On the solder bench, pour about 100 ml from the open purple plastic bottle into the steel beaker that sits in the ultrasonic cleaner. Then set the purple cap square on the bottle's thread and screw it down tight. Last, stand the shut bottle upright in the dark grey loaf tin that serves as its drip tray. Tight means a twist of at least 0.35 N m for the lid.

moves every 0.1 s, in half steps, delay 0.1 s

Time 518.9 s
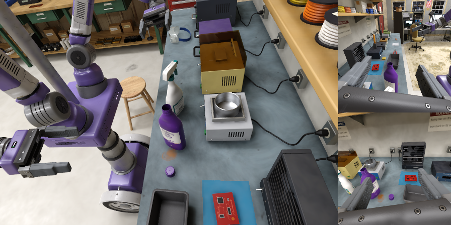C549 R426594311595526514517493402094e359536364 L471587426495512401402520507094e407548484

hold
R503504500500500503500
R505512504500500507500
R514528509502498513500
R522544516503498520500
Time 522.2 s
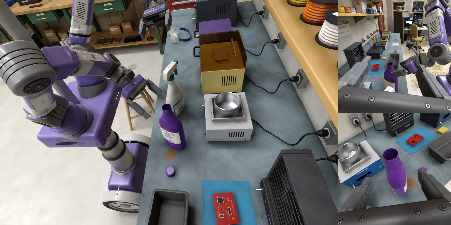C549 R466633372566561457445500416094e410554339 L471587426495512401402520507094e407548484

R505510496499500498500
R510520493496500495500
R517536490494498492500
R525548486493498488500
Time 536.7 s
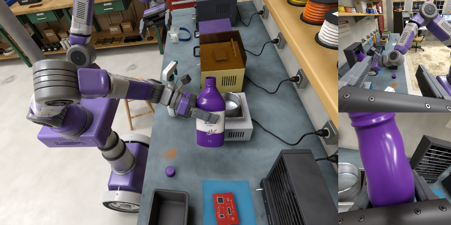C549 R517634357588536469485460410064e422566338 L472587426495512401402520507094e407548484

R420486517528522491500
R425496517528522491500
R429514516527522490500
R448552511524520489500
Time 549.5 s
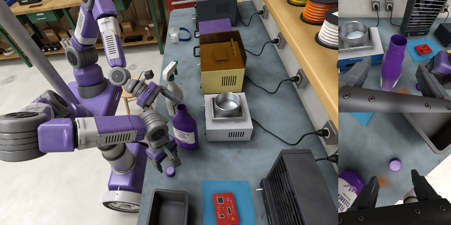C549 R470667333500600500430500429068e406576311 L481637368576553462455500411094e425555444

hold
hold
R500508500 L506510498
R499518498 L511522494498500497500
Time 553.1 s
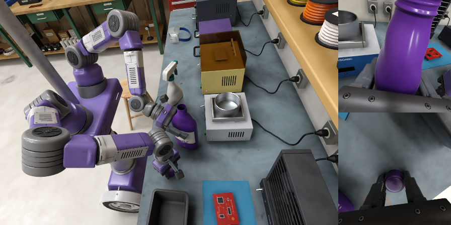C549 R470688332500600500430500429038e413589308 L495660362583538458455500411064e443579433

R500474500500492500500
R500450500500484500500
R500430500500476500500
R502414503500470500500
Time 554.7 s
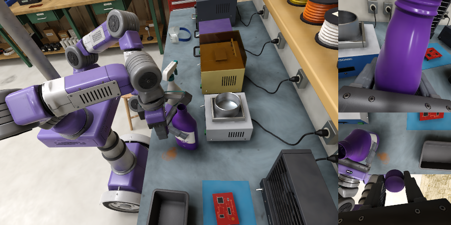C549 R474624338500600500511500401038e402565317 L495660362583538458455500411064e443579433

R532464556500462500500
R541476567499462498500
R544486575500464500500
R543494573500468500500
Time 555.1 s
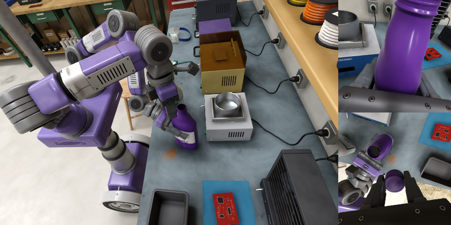C549 R482615352500600500541500409038e412567323 L495660362583538458455500411064e443579433

R538498564500472500500
R527500545500480500500
R516502528502480499500
R507500512502448499500e513516500
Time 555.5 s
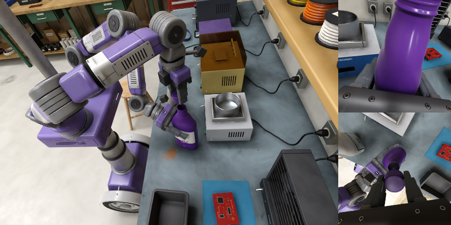C549 R489615364499600500557500418038e423571331 L495660362583538458455500411064e443579433

R502500503502410499500e511520492
R500500500500392500500
R499500498499388498500
R500500500500388500500
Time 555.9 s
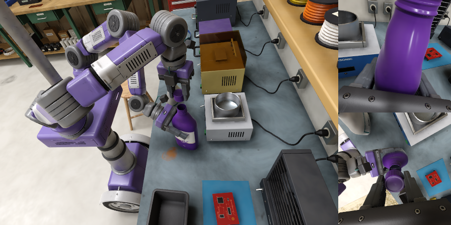C549 R489615365500600500595500469038e426574331 L495660362583538458455500411064e443579433

R500500500500386500500e502504499
R500500500500386500500
R500500500500386500500e500500500
R500502500500386500500
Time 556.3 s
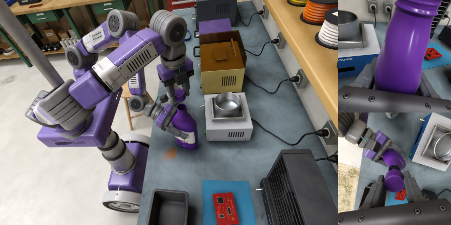C549 R489615365500600500587500550038e426576330 L495660362583538458455500411064e443579433

R500500500500386500500e500500500
R499500498500388500500e498496501
R500498500500394500500
R500500500500432500500
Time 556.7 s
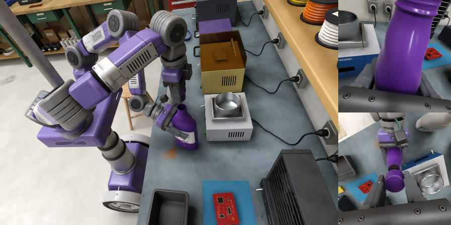C549 R489615365500600500522500597038e426576330 L495660362583538458455500411064e443579433

hold
R500500500500496500500
hold
hold
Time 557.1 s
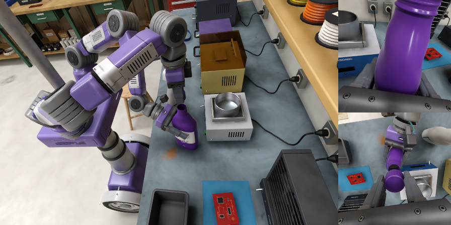C549 R489615365500600500502500600038e427577330 L495660362583538458455500411064e443579433

hold
hold
hold
hold
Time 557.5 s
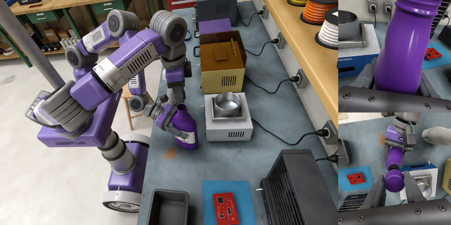C549 R489615365500600500502500600038e427577330 L495660362583538458455500411064e443579433

hold
hold
hold
hold
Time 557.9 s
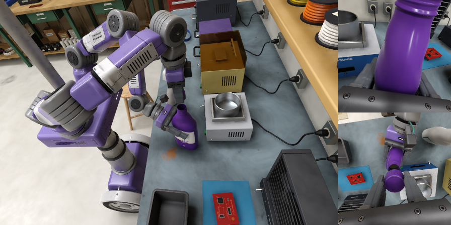C549 R489615365500600500502500600038e427577330 L495660362583538458455500411064e443579433

hold
hold
hold
hold
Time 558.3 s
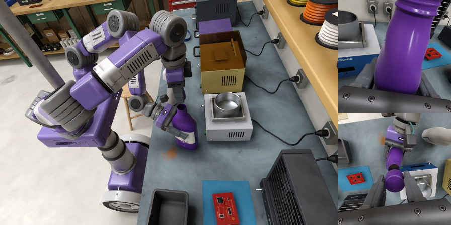C549 R489615365500600500502500600038e427577330 L495660362583538458455500411064e443579433

hold
hold
hold
hold
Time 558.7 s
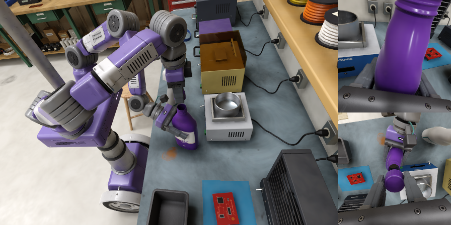C549 R489615365500600500502500600038e427577330 L495660362583538458455500411064e443579433

hold
hold
hold
hold
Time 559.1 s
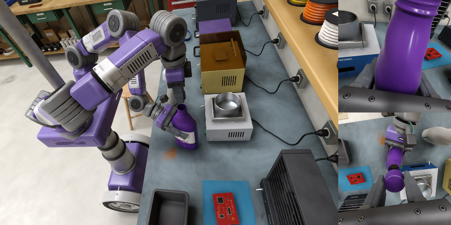C549 R489615365500600500502500600038e427577330 L495660362583538458455500411064e443579433

hold
hold
hold
hold
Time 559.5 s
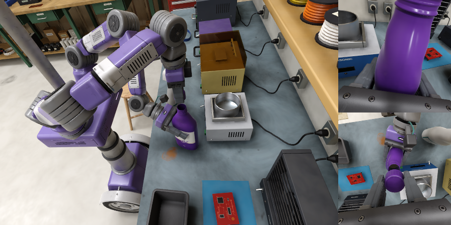C549 R489615365500600500502500600038e427577330 L495660362583538458455500411064e443579433

hold
hold
hold
hold
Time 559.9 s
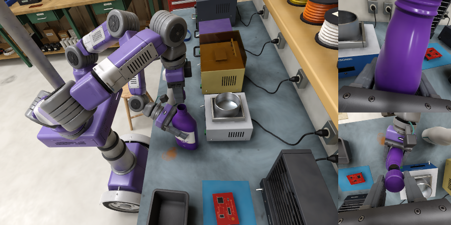C549 R489615365500600500502500600038e427577330 L495660362583538458455500411064e443579433

hold
hold
hold
hold
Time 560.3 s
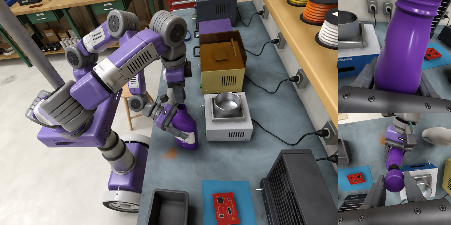C549 R489615365500600500502500600038e427577330 L495660362583538458455500411064e443579433

hold
hold
hold
R500506500500500497500
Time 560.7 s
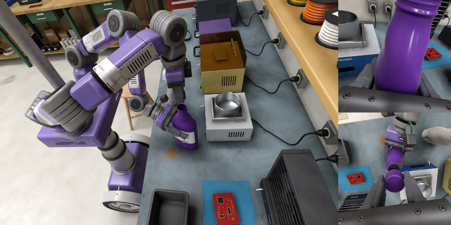C549 R489615365500600500502500600038e427577330 L495660362583538458455500411064e443579433

R500512500501500494500
R499522498500500490500
R496530498499500486500
R496536498500500483500
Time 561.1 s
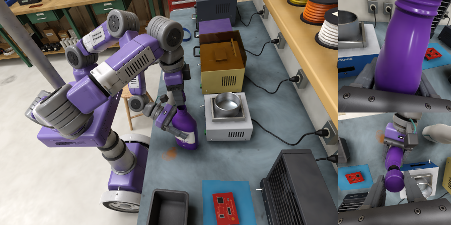C549 R489619365505600500502500600038e425577327 L495660362583538458455500411064e443579433

R496536498501500482500
R497526500500500487500
R498516501500500493500
R501510502
